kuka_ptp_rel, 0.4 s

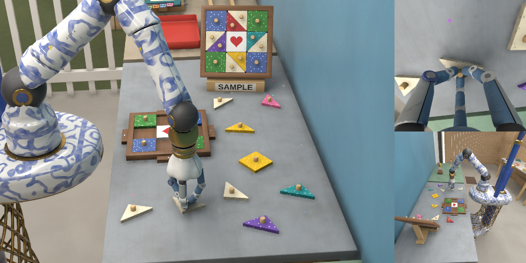R joints -6 42 -34 114 40 36 -12, 453 -152 25, 0 1 -100, 74 -67 -1, 9, tips 0 -12 147, 10 6 147, -12 6 147. Torso joints 572. Base. Camera 432 -1361 991, 4 85 -53, 100 -6 -2

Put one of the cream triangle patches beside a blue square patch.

PTP_REL {A1 -0.59, A2 -0.86, A3 -0.75, A4 0.11, A5 -0.73, A6 0.76, A7 0.58}
GRIP(12.1)
SET_thumb({thumb_x 0.0, thumb_y 7.9, thumb_z -5.6})
SET_index({index_x -10.2, index_y -5.7, index_z -9.5})
SET_middle({middle_x 9.0, middle_y -5.8, middle_z -9.0})
